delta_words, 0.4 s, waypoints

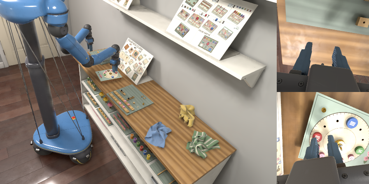R -122 998 1578, 0 100 0, -53 1 -85, 22. L -409 958 1890, 4 100 6, 55 3 -83, 44. Base. Camera 1862, 6 61 79, 100 -10 0

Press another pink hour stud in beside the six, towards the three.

R right 44 near 144 ccw 4 open 4 L near 1 tipaway 0 B500500500
